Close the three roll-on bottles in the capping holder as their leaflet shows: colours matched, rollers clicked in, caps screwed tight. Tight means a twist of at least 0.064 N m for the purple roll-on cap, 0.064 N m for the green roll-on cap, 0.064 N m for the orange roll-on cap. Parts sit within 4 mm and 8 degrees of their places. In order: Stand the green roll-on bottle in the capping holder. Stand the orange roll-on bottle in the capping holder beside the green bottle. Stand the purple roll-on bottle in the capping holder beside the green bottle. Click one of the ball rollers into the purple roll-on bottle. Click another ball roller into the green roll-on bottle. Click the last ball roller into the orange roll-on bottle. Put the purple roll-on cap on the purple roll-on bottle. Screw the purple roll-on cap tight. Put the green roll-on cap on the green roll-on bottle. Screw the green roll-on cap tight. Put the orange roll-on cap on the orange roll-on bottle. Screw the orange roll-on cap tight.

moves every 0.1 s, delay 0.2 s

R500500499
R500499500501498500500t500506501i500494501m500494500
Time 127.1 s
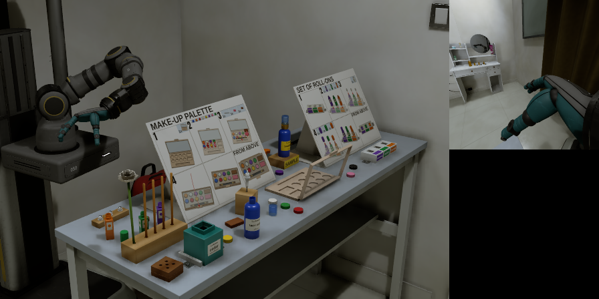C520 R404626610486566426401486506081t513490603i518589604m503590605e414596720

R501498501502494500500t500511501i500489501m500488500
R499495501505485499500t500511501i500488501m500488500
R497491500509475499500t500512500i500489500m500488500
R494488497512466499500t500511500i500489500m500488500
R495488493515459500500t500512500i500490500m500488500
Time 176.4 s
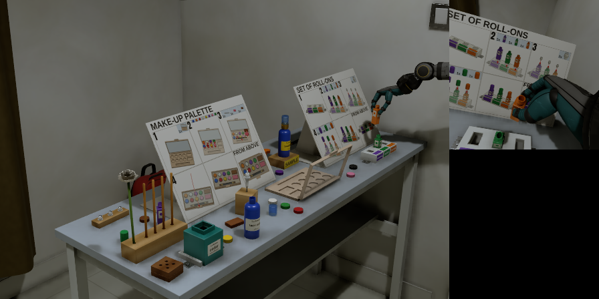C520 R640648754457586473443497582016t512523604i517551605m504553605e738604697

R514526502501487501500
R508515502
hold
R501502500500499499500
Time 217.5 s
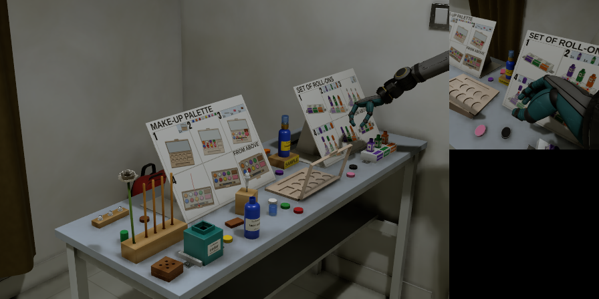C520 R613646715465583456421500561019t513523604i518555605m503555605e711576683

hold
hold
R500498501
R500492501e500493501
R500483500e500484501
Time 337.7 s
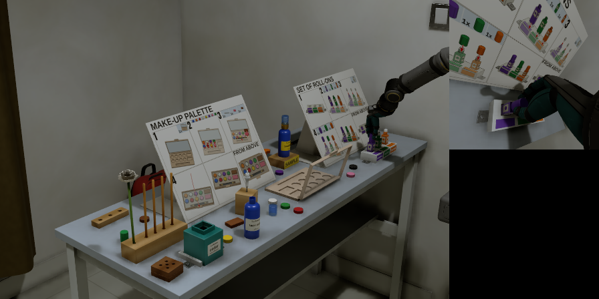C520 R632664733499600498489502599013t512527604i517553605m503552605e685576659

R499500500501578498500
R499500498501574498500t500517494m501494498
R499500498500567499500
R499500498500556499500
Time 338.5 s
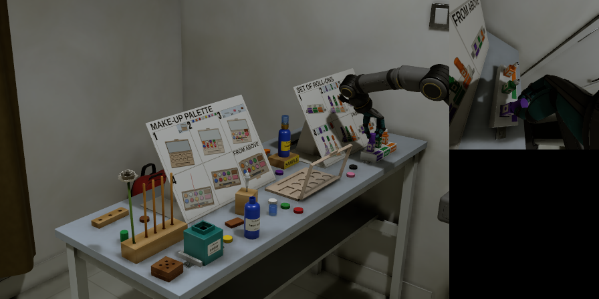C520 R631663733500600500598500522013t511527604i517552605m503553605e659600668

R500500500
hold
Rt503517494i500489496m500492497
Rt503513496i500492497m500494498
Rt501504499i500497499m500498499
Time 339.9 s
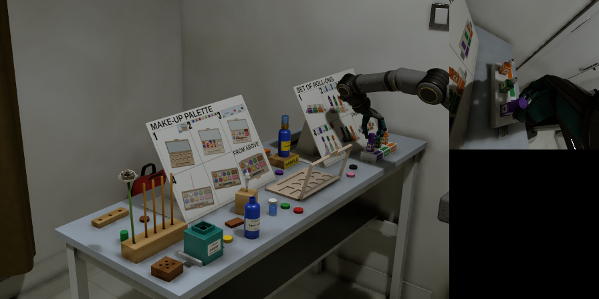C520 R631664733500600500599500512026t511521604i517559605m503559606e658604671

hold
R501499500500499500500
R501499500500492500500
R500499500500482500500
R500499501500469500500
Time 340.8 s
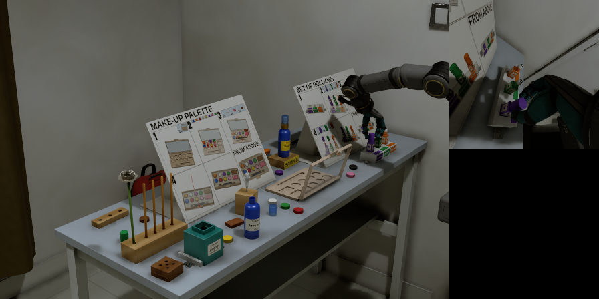C520 R631664733500600499589500545028t512519604i517560605m504560606e660597666

R500500500500423500500
R500500499500422500500
R500500498500424501500
R500499498500433501500
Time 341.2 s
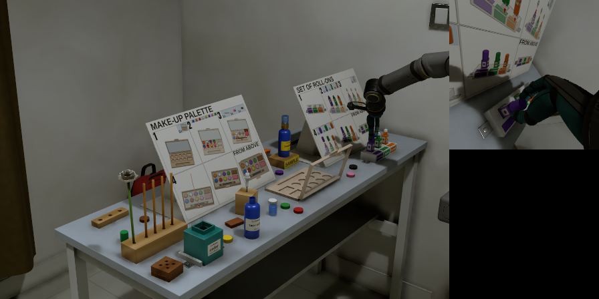C520 R631664734501600499531501595028t512519604i517560605m504560606e673583658

R500499500501444501500
R500498501501452501500
R501499502501457501500
R501499503500458501500
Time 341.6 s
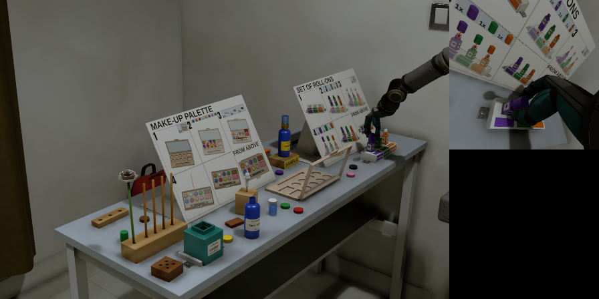C520 R631664733501600499460501592028t512519604i517560605m504560606e687576660

R501498503500459501500
R500498503500458502500
R499498502499451502500
R498497502499441502500
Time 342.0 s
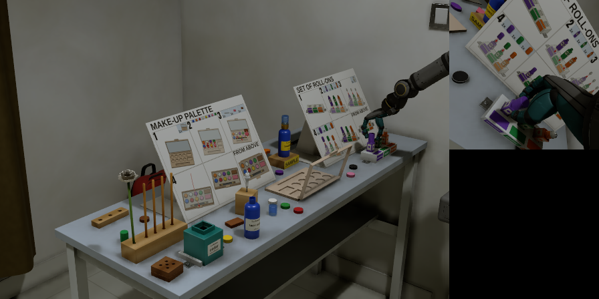C520 R632664733502600501420502559028t512519604i517560605m504560606e699576671

R498496502498431502500
R499496502498425502500
R500497502498423502500
R501498502498422502500
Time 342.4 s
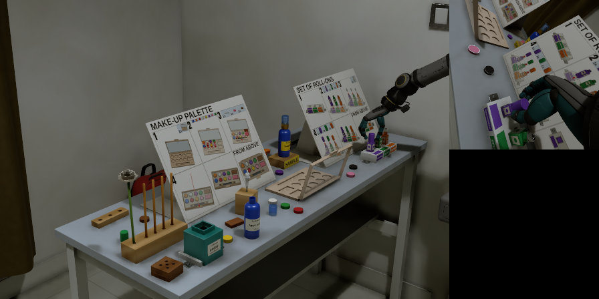C520 R631664733502600501400502505028t512519604i517560605m504560606e706581682

R502500502498427501500
R503500502499434500500
R503501501499446500500
R502500501499457499500i501501500m500499499
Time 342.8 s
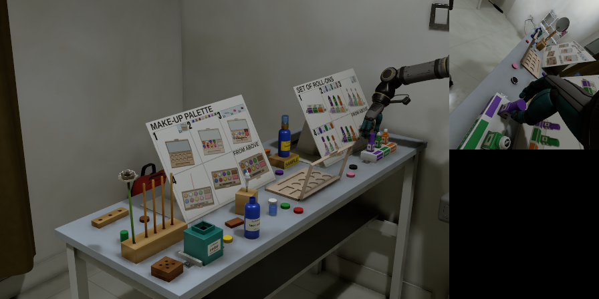C520 R631663733500600501429501429028t512519604i517560605m504560606e703597699

R501500500499471499500t500505500i501496500m500494499
R501500500499484499500m500495500
Ri500496500
Rt500504500i500496500m500496500
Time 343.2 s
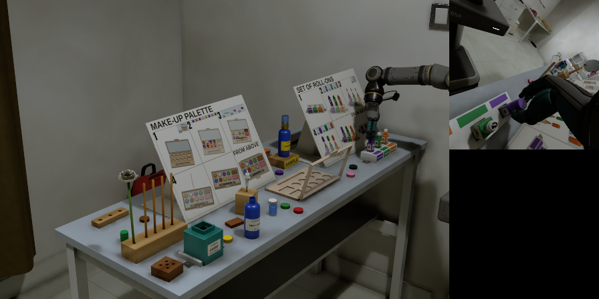C520 R631663733500600500470500405022t512522604i518557605m504556605e690610703

Ri500496500m500495500
Rt500503500i500496500
Rt500501500i499500500m499500500
Rt501508498i499496499m500499499
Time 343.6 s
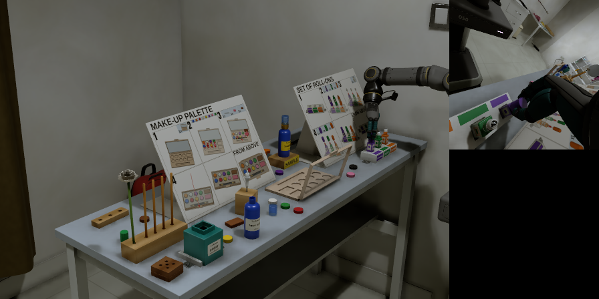C520 R631663733500600500471500404017t512524605i518554605m504553605e690610703

Rt502516495i499492497m500497498
Rt502519493i500489496m500494497
R500500500500505500500i500489496
R500500500500513500500t501512497i500492498m500495499
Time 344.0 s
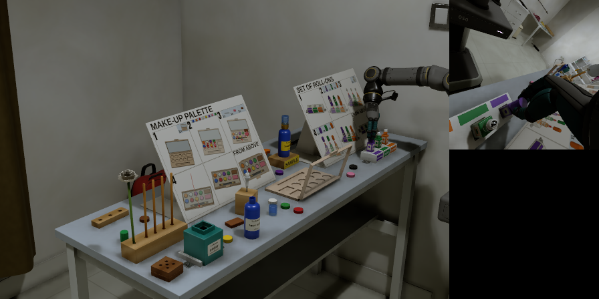C520 R631664733500600500471500404014t513526604i518553605m503552605e690610703

R500499500500526500500
R500499500500538500500
R500500500500551500500t501512496
R500500500500560500500t501513496m501495498
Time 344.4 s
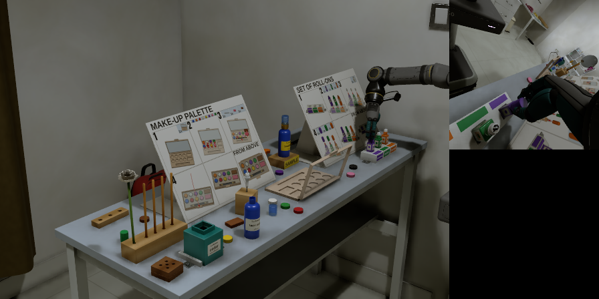C520 R631663733500600500451500413014t512526604i518553605m503552605e695605703

R501500500500567500500t502515495i499490497
R501500501500570501500t502517494i499489496m500494497
R502501501500572501500t503518494m500493497
R502501501500572500500
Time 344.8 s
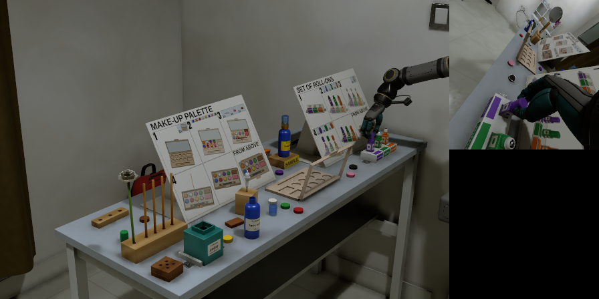C520 R631663733501600500411501454014t512526604i518553605m504552605e704595697

R502501500500567500500
R501501500501560500500
R501501500501553500500
R500500501501548500500
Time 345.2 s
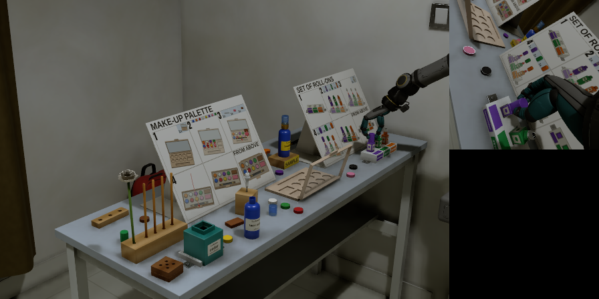C520 R631664733501600499404501529013t511526604i518552605m503552605e706581682

R500500500501545500500
R500500500501543500500e470497469
R500500500500544500500
R500500501501550500500
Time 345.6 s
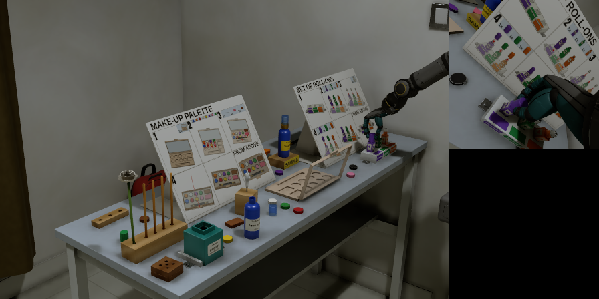C520 R632664733501600499437501578013t512526604i518552605m503552605e694575665

R500500501501557499500
R500500502502564498500
R500500502502569498500
R500500502502571498500
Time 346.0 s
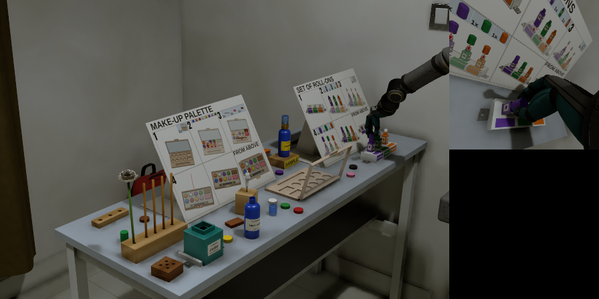C520 R632664733499600498481502598013t512526604i518552605m503552605e687576660

R499500500501571498500
R499500499501566498500
R499500498500560498500
R499501498500551499500
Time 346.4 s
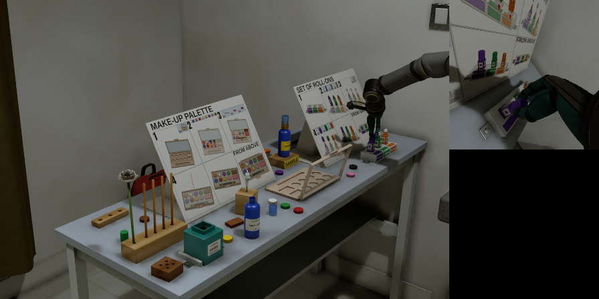C520 R632664734499600499555501584013t512526604i518552605m503552605e673583659

R500501499500543499500
R500500500500536499500
R500500500499530499500
R500500500499524500500
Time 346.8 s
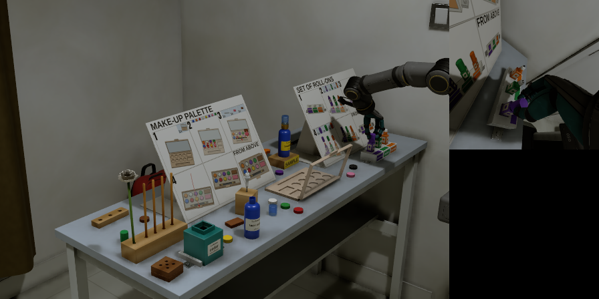C520 R631664733500600500593500537013t511526604i518552605m503552605e661597667

R501500500499519500500t504512496i499493498m500495498
R501500500500513500500t505514495i499492497m500494497
R501500500500507500500t506516494i499491497
Rt506519494i499490497m501493497
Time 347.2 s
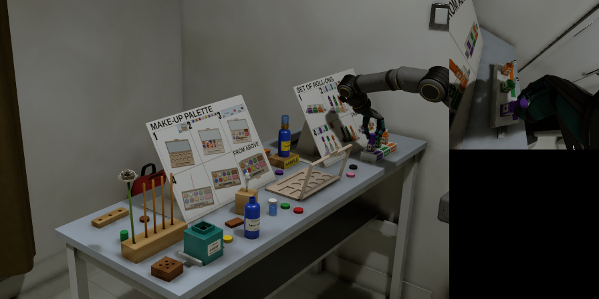C520 R631664733500600500599500516014t510526604i518552605m503552605e659602671

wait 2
Rt503509497i499495498m500496498
Rt500500499i500500499m499500500
Rt500499500i500501500m499501500
R500500500t500499500i500502500m500502500
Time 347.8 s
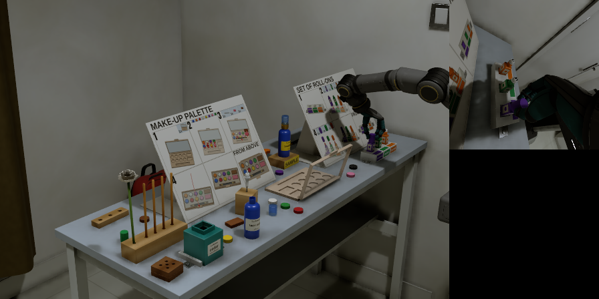C520 R631664733500600500599500512014t510525604i518552605m504552605e659603672

Rt501499500i500503500m500502500
Rt501498500i500503500m500503500
Rt502494500i500507500m500506500
Rt502495500
Ri499504500
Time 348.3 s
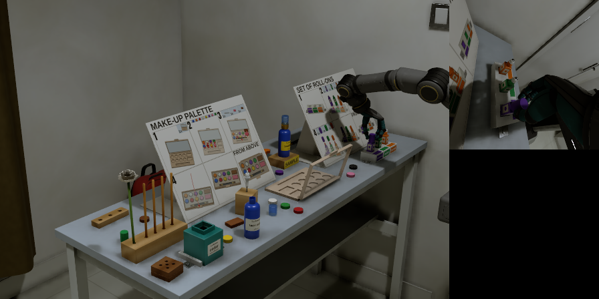C520 R631664733500600500599500512019t510523604i519555605m503555605e659603672

hold
Rm500501500
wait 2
R501493500t501498500i500501500m500502500
R500485500502500500500
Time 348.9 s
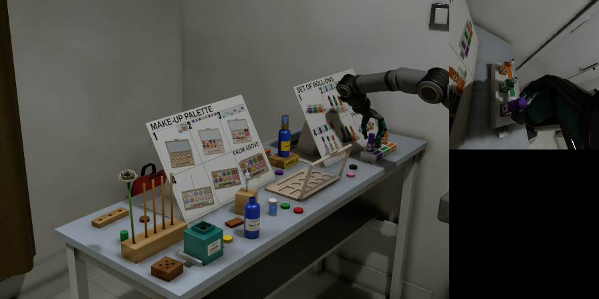C520 R631664733500600500599500512030t512518604i518561605m503561605e659603672

R497470499510499501500m500501500
R491457497520497503500i500501501
R477448495530493505500
R463447493535488506500
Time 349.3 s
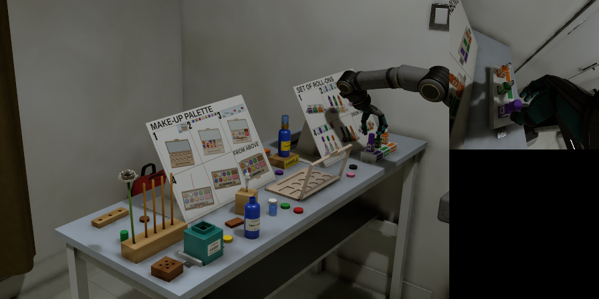C520 R631659733500600505599500512033t513517604i518562605m503562605e659602671

R450452490534482507500
R441457487530477508500
R436462484522472508500
R435465483515469506500
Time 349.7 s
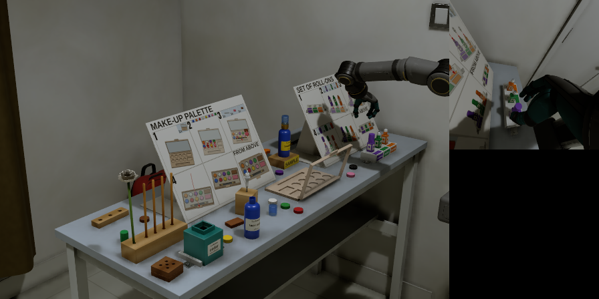C520 R619642732490592539597500525033t513517604i518562606m503562605e661594659

R439468482509469504500
R445471483505472503500
R458477485503480502500
R471484490502487502500
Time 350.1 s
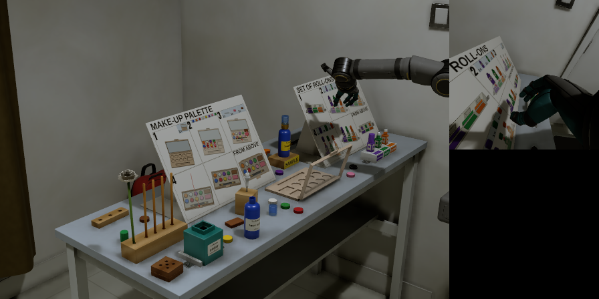C520 R596630726468583546581499558033t513517604i518562606m503562605e661593651

R484491494
hold
R498498500
hold
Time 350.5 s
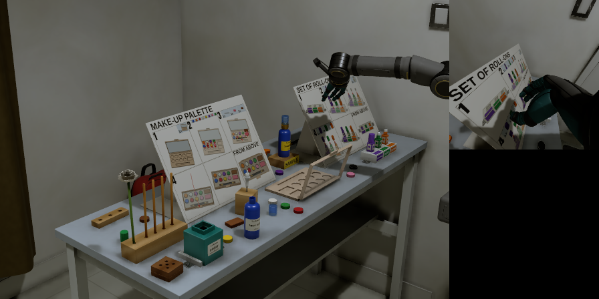C520 R588626723462581543574499567033t513517604i518562606m503562605e660594650

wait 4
R501500501
R501500502
hold
hold
hold
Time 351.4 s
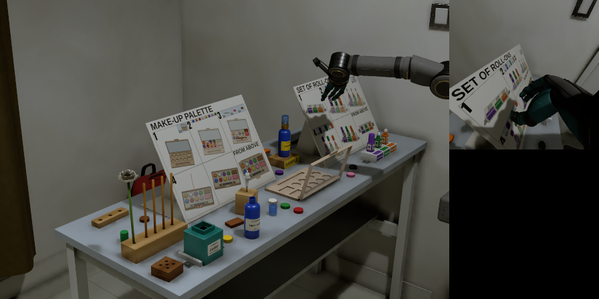C520 R588626723461581543574500567033t513517604i518562606m503562605e660594651

hold
B500506499
B499516498
R500500499 B497528496
B496539495
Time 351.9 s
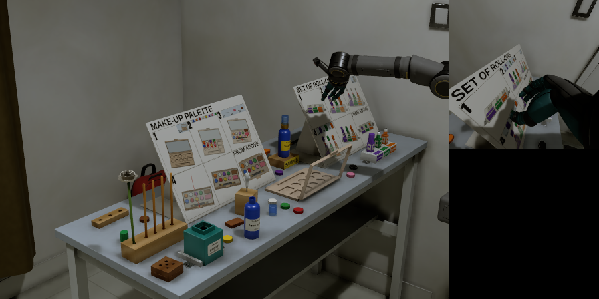C520 R587626722461581543574500567033t513517604i518562606m503562605e658594649

B496549493
B496557492
B495564490
B494568490
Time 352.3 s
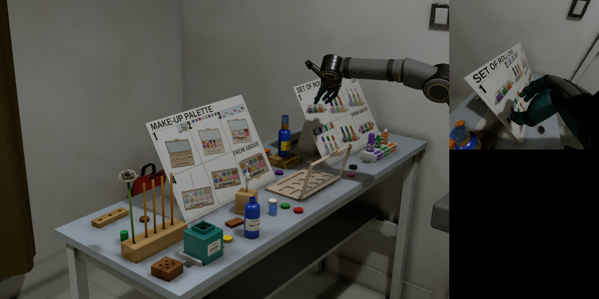C520 R579626711462581544575500566033t513517604i518562606m503562605e651594639

B494571490
B495571490
B495570490
B495566490
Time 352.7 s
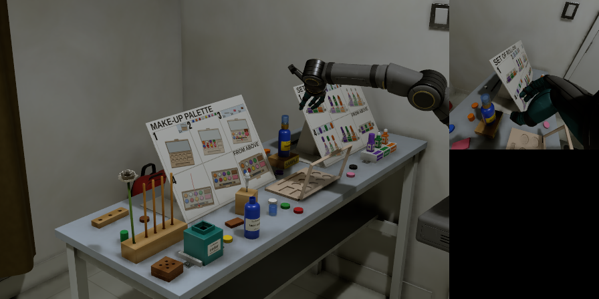C520 R563626690463581545577500563033t513517604i518562606m503562605e630594614

B495560491
B496551493
B497542494
B497531495
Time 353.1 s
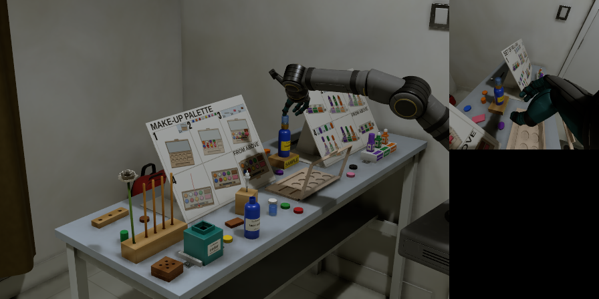C520 R549626674465581546579499561033t513517604i518562606m503562605e615594597

B498520497
hold
hold
hold
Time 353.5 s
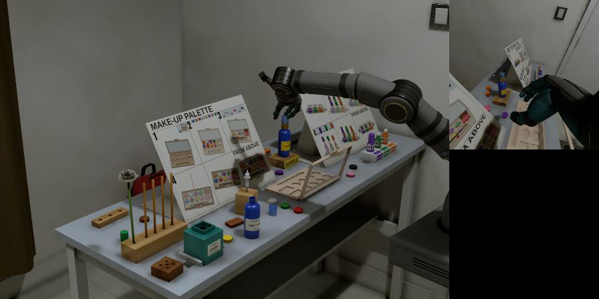C520 R544626669465581547580499561033t513517604i518562606m503562605e610594591

hold
hold
B500501499
B499505498
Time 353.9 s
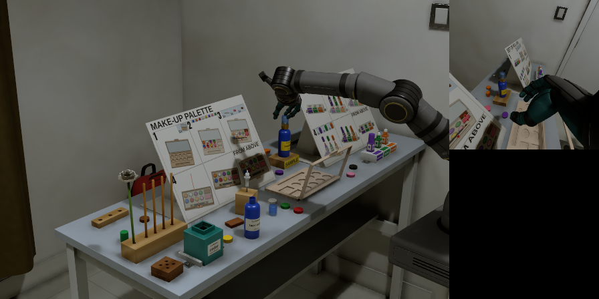C520 R544626669465581547580500561033t513517604i518562606m503562605e609594591

B498510496
B497516493
B496521490
B495527488
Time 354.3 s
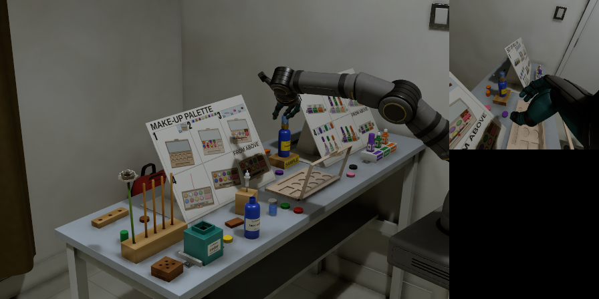C520 R543626667465581547580500560033t513517604i518562606m503562605e607594588

B493532486
B493537484
B492541482
B491545480
